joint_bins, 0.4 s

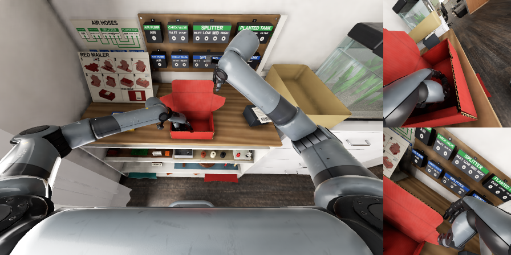R joints 45 39 -34 111 36 -94 55, 615 -117 1059, -3 7 -100, 100 -3 -3, 36, tips 17 21 124, 26 72 125, 6 73 125, -15 73 121. L joints 48 50 -69 100 77 -44 -20, 534 65 814, -2 4 -100, -28 96 4, 0, tips 36 -77 94, 30 -110 121, 6 -40 65, -13 -38 59. Torso joints 680. Base. Head 0 55. Camera 119 0 1424, 57 0 -82, 0 -100 0

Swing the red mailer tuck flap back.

142 110 114 117 120 123 140 95 128 128 128 128 128 128 128 128 128 128 128 128 128 128 128 128 128 128 128 0 128 128 128 128 128 128 128 128 128 128 128 128 128 128 128 128 128 128
